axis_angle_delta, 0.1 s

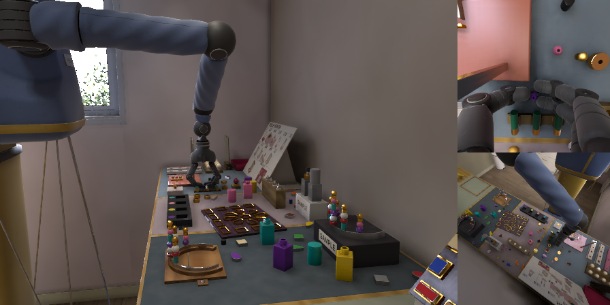R 646 118 2, 1 0 -100, 99 -12 1, 7, tips 0 -17 158, 15 9 160, -15 16 160. Camera 384 -1392 393, 24 96 -15, 97 -24 -1

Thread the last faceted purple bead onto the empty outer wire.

position: -0.1 0.0 -0.1; rotation: -0.91 0.34 -0.24 0.1; gripper: 0.5; thumb: 0.0 0.2 0.0; index: 0.0 0.0 -0.1; middle: 0.0 -0.2 0.0
